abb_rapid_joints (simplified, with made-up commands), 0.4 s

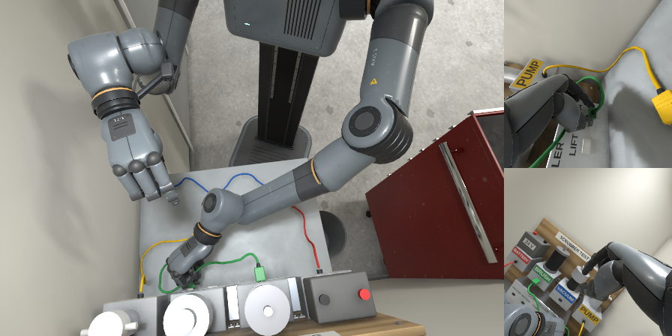R joints 30 17 -9 128 37 -74 4, 582 -57 372, 44 39 -81, 61 53 59, 7, tips 17 30 124, 25 63 125, 6 44 75, -13 40 67. L joints 81 24 -117 70 0 -40 91, 715 -37 60, 58 24 -78, -68 67 -30, 3, tips 7 -31 123, 24 -56 124, 6 -45 63, -14 -43 56. Torso joints 749. Base. Camera 656 113 792, -35 -12 -93, -32 95 -1
T_ROB_R: MoveAbsJ [30.0,17.3,-9.4,127.5,37.5,-74.0,3.7], v10, fine, tool0;
T_ROB_R: g_MoveTo 7.1;
T_ROB_R: Set_thumb [17.0,29.9,123.5];
T_ROB_R: Set_index [25.0,63.2,124.8];
T_ROB_R: Set_middle [5.6,43.8,75.0];
T_ROB_R: Set_ring [-13.1,40.4,66.5];
T_ROB_L: MoveAbsJ [81.4,23.8,-116.7,69.6,0.1,-40.1,90.8], v10, fine, tool0;
T_ROB_L: g_MoveTo 2.8;
T_ROB_L: Set_thumb [7.5,-31.1,123.3];
T_ROB_L: Set_index [24.3,-56.1,124.0];
T_ROB_L: Set_middle [5.6,-44.9,62.9];
T_ROB_L: Set_ring [-13.6,-43.3,56.1];
Set_torso [749.0];
Set_base [0.0,0.0,0.0];

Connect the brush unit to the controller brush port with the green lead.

T_ROB_R: MoveAbsJ [29.9,17.3,-9.4,127.5,37.5,-73.8,3.5], v20, fine, tool0;
T_ROB_R: Set_thumb [16.9,29.2,123.9];
T_ROB_R: Set_index [25.1,62.6,124.9];
T_ROB_R: Set_middle [5.6,43.9,74.5];
T_ROB_R: Set_ring [-13.3,40.4,66.6];
T_ROB_L: MoveAbsJ [81.4,23.4,-116.6,70.1,0.9,-41.7,89.8], v10, fine, tool0;
T_ROB_L: g_MoveTo 0.0;
T_ROB_L: Set_thumb [18.0,-42.5,120.1];
T_ROB_L: Set_index [24.3,-51.2,121.1];
T_ROB_L: Set_middle [5.6,-42.9,69.9];
T_ROB_L: Set_ring [-13.6,-42.3,61.1];
Set_base [0.3,0.0,0.2];
